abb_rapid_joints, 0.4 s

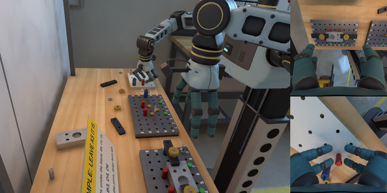R joints 66 72 -87 116 -105 84 92, 378 -318 31, -10 -9 -99, -69 72 0, 23, tips 19 -20 109, 19 20 109, -19 20 109, -19 -20 110. L joints 134 71 -121 118 -73 94 -47, 402 300 251, 0 0 -100, 0 -100 0, 112, tips 19 66 131, 19 -66 131, -19 -66 131, -19 66 131. Torso joints 739. Base. Camera 605 666 516, -20 -84 -50, -98 18 9
T_ROB_R: MoveAbsJ [65.9,71.6,-86.8,115.6,-105.3,83.6,92.0], vmax, fine, tool0;
T_ROB_R: g_MoveTo 23.0;
T_ROB_R: Set_thumb [18.6,-19.6,109.4];
T_ROB_R: Set_index [18.6,19.6,109.2];
T_ROB_R: Set_middle [-18.6,19.8,109.0];
T_ROB_R: Set_ring [-18.6,-19.6,109.5];
T_ROB_L: MoveAbsJ [133.5,71.4,-120.5,117.7,-73.4,94.0,-46.6], vmax, fine, tool0;
T_ROB_L: g_MoveTo 111.7;
T_ROB_L: Set_thumb [18.6,66.1,131.0];
T_ROB_L: Set_index [18.6,-66.1,131.0];
T_ROB_L: Set_middle [-18.6,-66.1,131.0];
T_ROB_L: Set_ring [-18.6,66.1,131.0];
Set_torso [739.0];
Set_base [0.0,0.0,0.0];

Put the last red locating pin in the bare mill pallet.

T_ROB_R: MoveAbsJ [65.9,71.7,-86.8,115.6,-105.4,83.5,92.0], vmax, fine, tool0;
T_ROB_R: g_MoveTo 11.9;
T_ROB_R: Set_thumb [18.6,-13.7,109.4];
T_ROB_R: Set_index [18.6,14.6,109.2];
T_ROB_R: Set_middle [-18.6,14.8,109.0];
T_ROB_R: Set_ring [-18.6,-14.6,109.5];
